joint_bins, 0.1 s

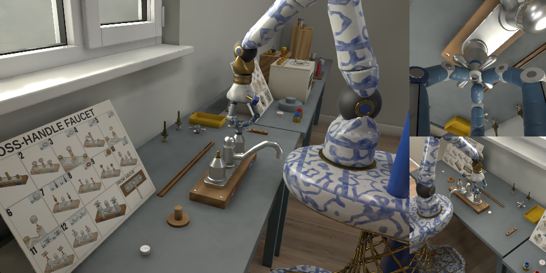R joints -15 14 -26 125 10 42 -33, 411 -53 148, 1 0 -100, 97 26 1, 18, tips 0 -21 133, 13 7 132, -13 7 132. Torso joints 477. Base. Camera 127 1008 556, 33 -86 -38, -93 -37 5

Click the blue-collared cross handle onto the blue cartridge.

129 128 127 123 128 133 128 39 128 127 128 129 128 128 127 128 128 128 128 128 128
